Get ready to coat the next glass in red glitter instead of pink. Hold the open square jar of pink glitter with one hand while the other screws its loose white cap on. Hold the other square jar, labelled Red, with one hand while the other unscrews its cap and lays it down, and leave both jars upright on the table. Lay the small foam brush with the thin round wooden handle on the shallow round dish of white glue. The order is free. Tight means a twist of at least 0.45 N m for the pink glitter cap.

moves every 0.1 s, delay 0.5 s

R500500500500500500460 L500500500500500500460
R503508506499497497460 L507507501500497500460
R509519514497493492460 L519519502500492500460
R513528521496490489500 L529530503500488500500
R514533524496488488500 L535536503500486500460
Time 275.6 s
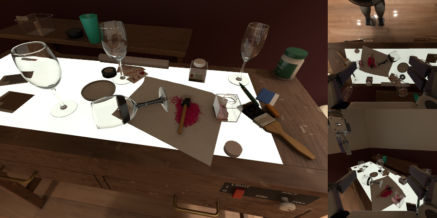C544 R551506295432507573573510567120e626530203 L485499298500600500401500516120e431474275

R514535524496486488466 L537538503500484499464e521506512
R515536524497485489500 L538539503500484499500e523513518
R515539525497485490500 L539540504500484499500e526513516
R515540525498485491500 L539540504500484499500e529510510
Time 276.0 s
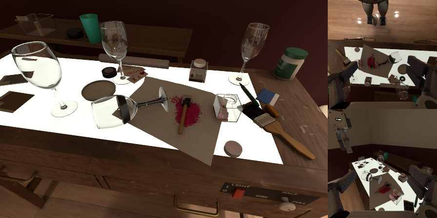C544 R554513300426516566567506574112e626530208 L492506298500600500400500506095e434475276

R515541524498484493500 L539539503500484499500e531509507
R515544524498484494500 L539540503501484499500e532512506
R514546525499484495500 L539540504501483498500
R513546524499484496500 L538539504500484498500
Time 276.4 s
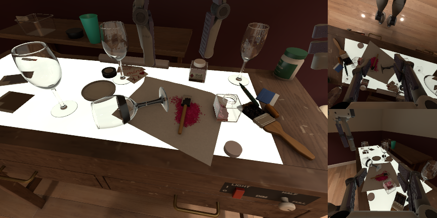C544 R560527310418530549551501586078e626528218 L507521299499600500401499485059e442477281

R508544521500485498500 L535538503500485499500
R500542518500488498500e474520542 L530537503501487499500
R491535512500493498500e481520526 L522534502501491499500
R484528506 L512531501501495499500
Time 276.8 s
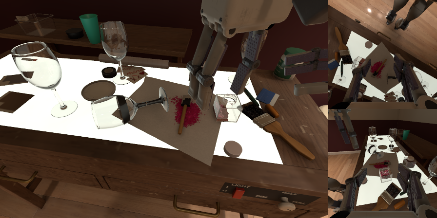C544 R567547321411539523525500597078e621531241 L526541301499600500409499458059e461484285

R486518502500500499500 L504522500
L501509500
hold
R501500501 L500500500500500499500
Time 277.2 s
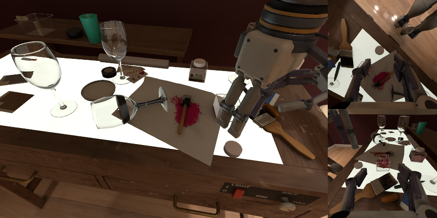C544 R568565329408540505506500600078e611539259 L538557302499600499419499442059e474491285

hold
hold
R492503500 L500507500e500505504
R480509500 L500518499e500508506
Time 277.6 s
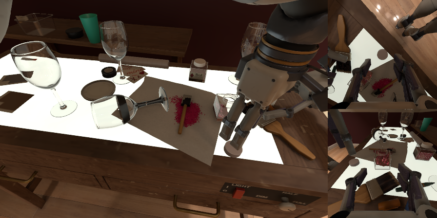C544 R564569329409540505506500600078e611541259 L540562302499600500420500441059e475493286

R473512501 L500525499e502509505
R472510502 L500525499e502508504
R475507501 L500520500e503508504
R479504501 L500516500e501506503
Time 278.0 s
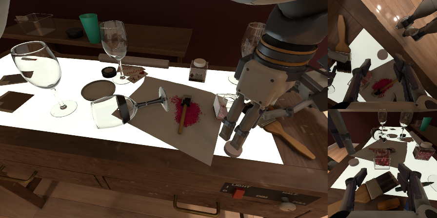C544 R564569330409541506506500600078e611541259 L540563302500600500420500441059e475493286

R486503500 L500511499
hold
hold
hold
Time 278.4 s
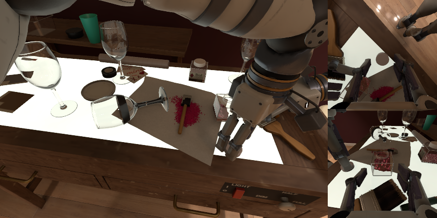C544 R551574330409541505506500600078e609543260 L540574302500600500420500440059e476498289

R500500500500500500460 L500500500500500500467
R500500500500500500460
R500500500500500500460
hold
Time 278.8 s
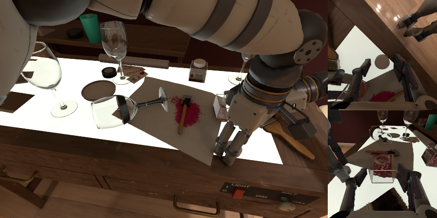C544 R548575330409541505506500600078e609544261 L540577302500600500420500441059e476499289

R500500501499500500460
R500500500500500500460
R500500500501500500490
R500500500500500500490
R500498500499500500490 L500497501
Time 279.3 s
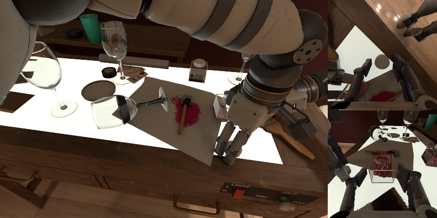C544 R548575330409541505506500600067e609544261 L540577302500600500420500441037e476499289

R500490498 L500484501
R500482495500499500500 L501468500500498500500
R501479484500497500500 L502455500500493500500
R502481473500495500500 L503451501500489501500e501485488
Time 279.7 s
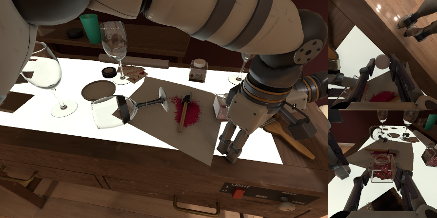C544 R548575330409541505506499600056e609544261 L540577302500600500420500441036e476499289

R503488465500493501500 L505453501500485501500e505489488
R504495461500492501500 L506461501500482500500
R504504463500492501500 L506475501500481500500
R503511467500493500500 L506489501500481500500
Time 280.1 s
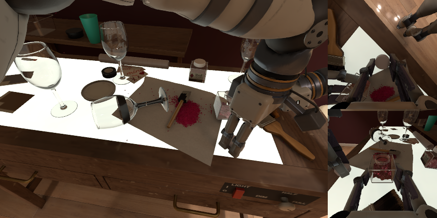C544 R548570329409541504505500600056e611541258 L540567302501600500421501438036e475494286

R502516475499495500500 L506503502500481500500
R501518484499496500500 L505514502500482500500
R501517492 L504521502500486500500
R500513498 L503521501500491500500
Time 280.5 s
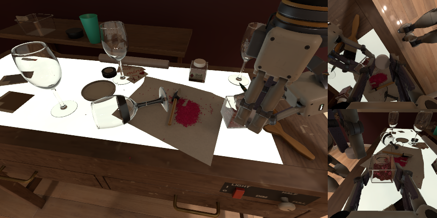C544 R549565315409541498497500600056e617539251 L542549302500600500435501424036e477490282

R500507500 L501513500500495500500
R500502500 L500504500
hold
hold
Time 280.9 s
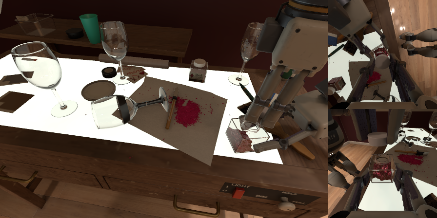C544 R550572304409541490489500599056e619542245 L544551303500600500462500408036e481491280

hold
hold
hold
hold
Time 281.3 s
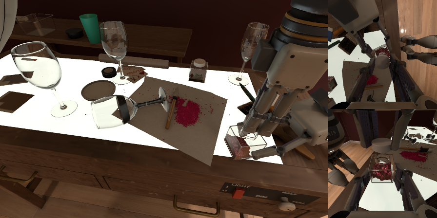C544 R550575304409541490489500599056e619542245 L545555303500600500468500405036e481491281

hold
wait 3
L500505500
L500511499e499504504
L500513499e499505505
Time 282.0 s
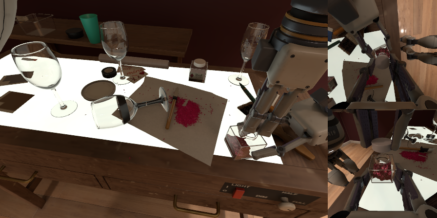C544 R550575304409541490489500599056e619542245 L545555303500600500467500405036e481491281

L500512500
L500511500
L500509500500504500500
R500500500 L500508500500523500500
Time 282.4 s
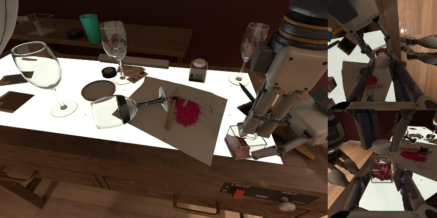C544 R550575304409541490489500599056e619542245 L545558303500600500467500405036e481492281

L500505500500543500500
L500502500500552500500e496510510
L500502500500554500500
L500502500500555500500
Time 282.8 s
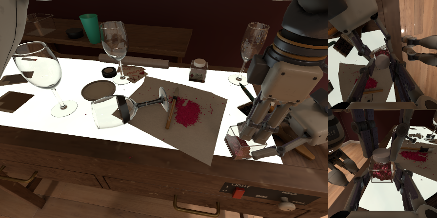C544 R550575304409541490489500599056e619542245 L545561303500600500467501406036e481493282

L500502500500554500500e498511509
L500502500500554500500
L500502500500554500500
L500502500500554500500e499511507
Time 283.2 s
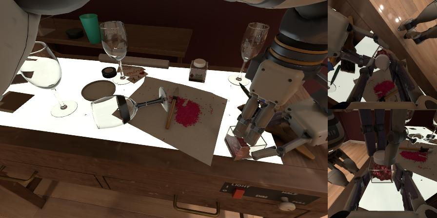C544 R550575304409541490489500599056e619542245 L545562303500600500412500452036e480497286

L500502500500554500500
L500502500500554500500
L500502500500555500500
L501502500500554500500e499510505
